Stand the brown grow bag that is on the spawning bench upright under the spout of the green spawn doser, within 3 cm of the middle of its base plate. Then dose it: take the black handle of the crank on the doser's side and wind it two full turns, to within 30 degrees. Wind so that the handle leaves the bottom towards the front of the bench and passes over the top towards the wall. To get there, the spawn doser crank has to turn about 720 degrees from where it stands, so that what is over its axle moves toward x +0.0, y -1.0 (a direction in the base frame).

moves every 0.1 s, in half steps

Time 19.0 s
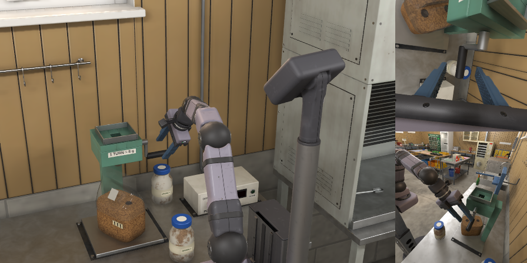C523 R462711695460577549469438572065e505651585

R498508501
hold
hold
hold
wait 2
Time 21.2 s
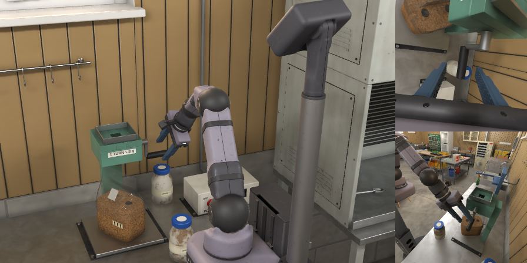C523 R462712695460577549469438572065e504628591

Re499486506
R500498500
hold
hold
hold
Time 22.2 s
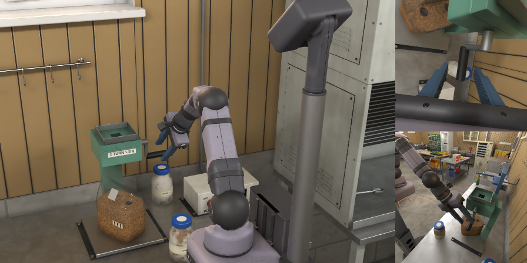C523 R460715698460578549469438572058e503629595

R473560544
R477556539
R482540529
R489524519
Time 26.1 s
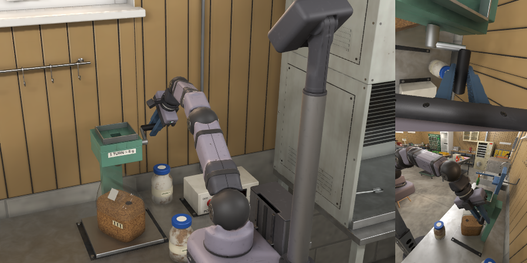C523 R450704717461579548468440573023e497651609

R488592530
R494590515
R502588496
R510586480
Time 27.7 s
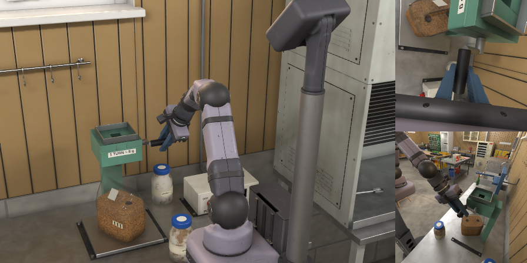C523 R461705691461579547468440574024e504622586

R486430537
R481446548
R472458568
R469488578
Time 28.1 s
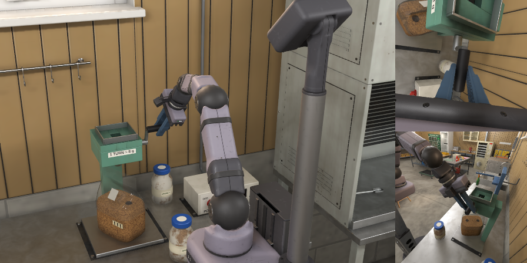C523 R458694699461580547468441574023e502627593

R466514586
R464540587
R468560576
R472574565
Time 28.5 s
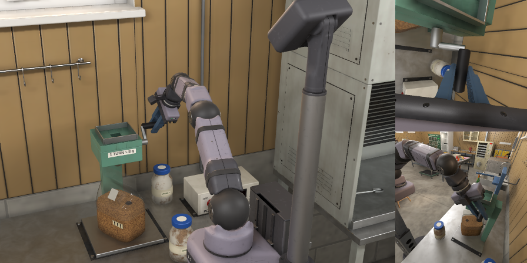C523 R452697712461579548468440573023e498644606

R480582549
R486590537
R492592519
R498594504
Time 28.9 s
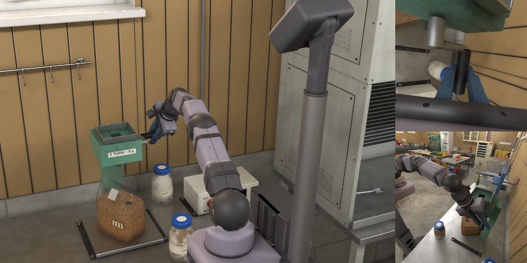C523 R450713718460578549469438572023e496654611

R506586485
R514584466
R520568454
R522550444
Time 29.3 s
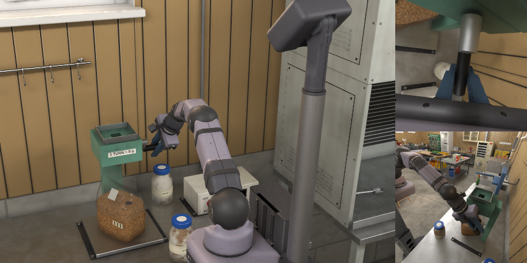C523 R452724714460577550469438572024e498646607

R522530447
R518510458
R512508470
hold
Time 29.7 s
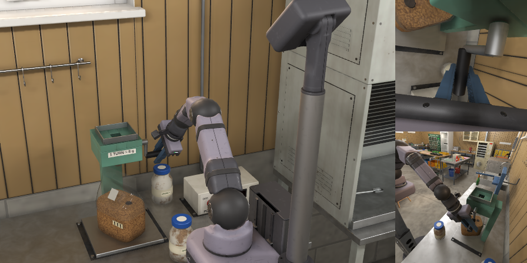C523 R455726707460578549469438572024e499640603

R504508489
hold
R502514493498500501540
R502512493498500501540
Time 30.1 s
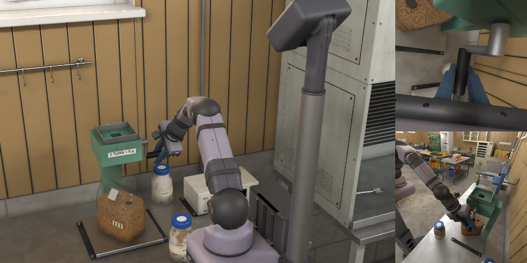C523 R455727706460578549469438572038e499640603

R502508493500502500537
R502500496
R502498493500500500507
R512484486
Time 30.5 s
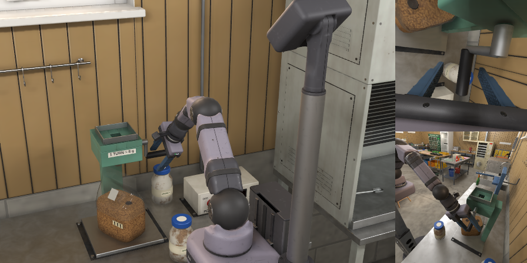C523 R455727705461577549469438572079e500639602

R520466477500500500510
R530450464
R539442452498500501517
R546442446
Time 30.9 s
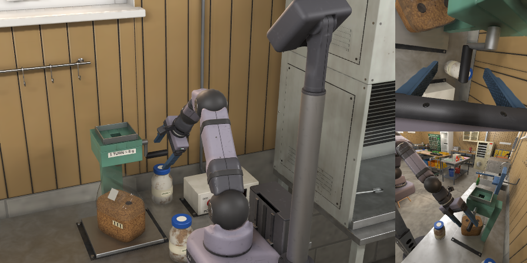C523 R461717698460577550470438572106e503629595

R550448443499500498516
R548458444
R540466451499498498506
R530474464
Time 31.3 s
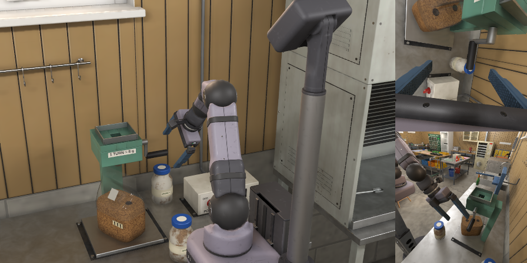C523 R471707686460577549469438572128e508619582

R523484477498500501500
R511494489
hold
hold
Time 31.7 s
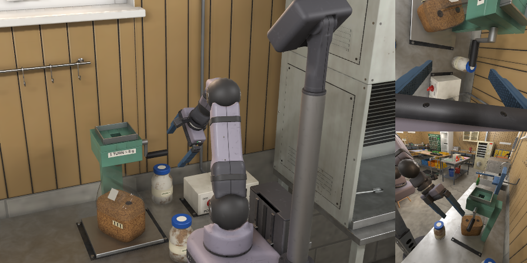C523 R474705683460577549470438573128e510617579

hold
hold
hold
hold
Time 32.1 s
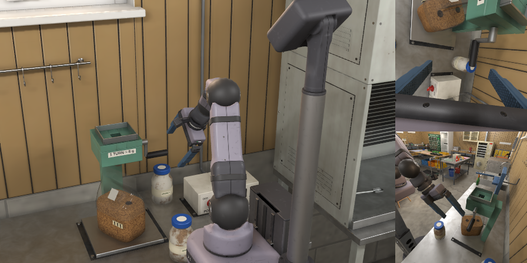C523 R474705683460578549469438573128e510617579

hold
hold
hold
hold
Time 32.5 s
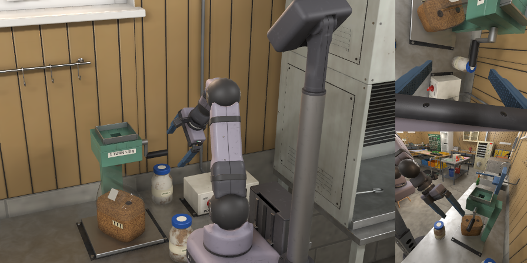C523 R474705683460578549469438573128e510617579

done
